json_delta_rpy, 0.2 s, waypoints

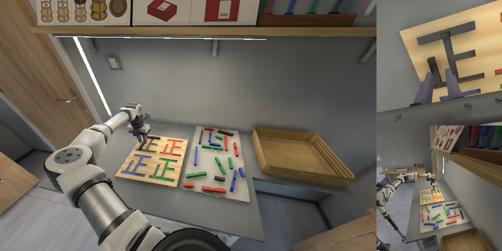R 787 310 53, 0 1 -100, -16 -99 -1, 24. Base. Head 3 38. Camera 256 5 600, 79 4 -62, 5 -100 0

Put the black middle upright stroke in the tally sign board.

{"arm": {"position": {"x": 11.6, "y": -44.8, "z": 9.1}, "rotation": {"roll": -0.1, "pitch": -0.2, "yaw": -8.2}}, "base": {"forward": -0.2, "left": 0.2, "turn_left": 0.0}}
